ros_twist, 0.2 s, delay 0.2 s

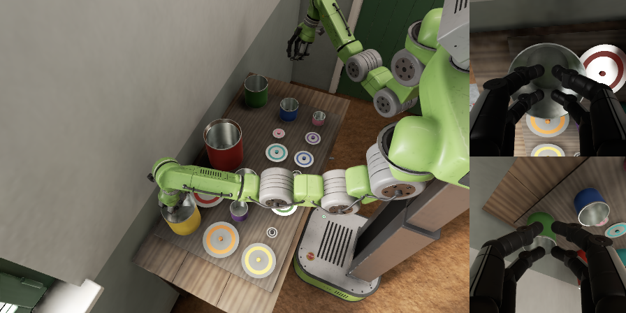R 518 -419 241, 25 28 -93, -75 67 0, 9, tips 18 -12 146, 18 12 147, -18 12 146, -18 -12 146. L 673 380 178, 20 -2 -98, -10 -99 0, 8, tips 18 12 147, 18 -12 147, -18 -12 147, -18 12 147. Base. Camera 231 668 1167, 28 -46 -84, -90 -43 -6

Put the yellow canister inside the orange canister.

right_twist: {linear: {x: 0.000, y: 0.000, z: 0.000}, angular: {x: 0.00, y: 0.00, z: 0.00}}
right_gripper: {position: 0.008}
right_thumb: {thumb_x: 0.000, thumb_y: 0.000, thumb_z: 0.000}
right_index: {index_x: 0.000, index_y: 0.000, index_z: 0.000}
right_middle: {middle_x: 0.000, middle_y: 0.000, middle_z: 0.000}
right_ring: {ring_x: 0.000, ring_y: 0.000, ring_z: 0.000}
left_twist: {linear: {x: 0.002, y: 0.004, z: -0.073}, angular: {x: 0.00, y: 0.00, z: 0.00}}
left_gripper: {position: 0.008}
left_thumb: {thumb_x: 0.000, thumb_y: 0.000, thumb_z: 0.000}
left_index: {index_x: 0.000, index_y: 0.000, index_z: 0.000}
left_middle: {middle_x: 0.000, middle_y: 0.000, middle_z: 0.000}
left_ring: {ring_x: 0.000, ring_y: 0.000, ring_z: 0.000}
cmd_vel: {linear: {x: 0.000, y: 0.000}, angular: {z: 0.00}}
